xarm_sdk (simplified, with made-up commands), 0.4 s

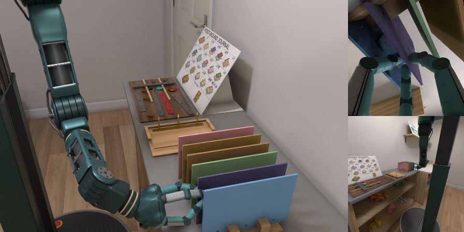R 405 -438 103, 100 0 1, -1 50 87, 12, tips 0 -14 152, 12 7 153, -12 7 152. Base. Camera 212 -948 630, 21 84 -49, 97 -25 0
arm.set_servo_cartesian([405.1, -437.9, 103.2, 89.6, 29.8, 90.0])
arm.set_gripper_position(69)
arm.move_thumb(0.0, -14.3, 152.0)
arm.move_index(12.3, 7.1, 152.6)
arm.move_middle(-12.5, 7.2, 152.2)
base.move(0.0, 0.0, 0.0)

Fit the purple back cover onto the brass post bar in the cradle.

arm.set_servo_cartesian([405.1, -438.0, 103.1, 89.6, 29.8, 90.0])
arm.set_gripper_position(24)
arm.move_thumb(0.0, -13.4, 152.2)
arm.move_index(10.8, 6.3, 152.1)
arm.move_middle(-7.1, 3.4, 152.5)
